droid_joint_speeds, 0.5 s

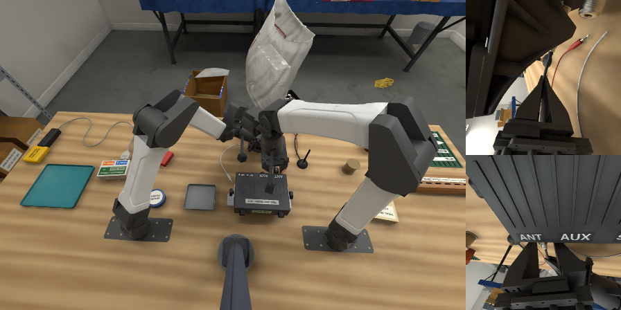R joints 47 8 111 62 106 46, 253 -121 54, 19 -21 -96, 0 98 -21, 28. L joints 38 39 107 -24 33 67, 331 -122 54, -16 -94 -29, -3 29 -96, 4. Camera -88 4 634, 57 3 -82, 5 -100 0

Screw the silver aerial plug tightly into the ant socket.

[-0.74, -0.60, 0.71, -0.79, -1.23, -0.54, 0.63, 0.00, 0.00, 0.00, 0.00, 0.00, 0.00, 0.98]
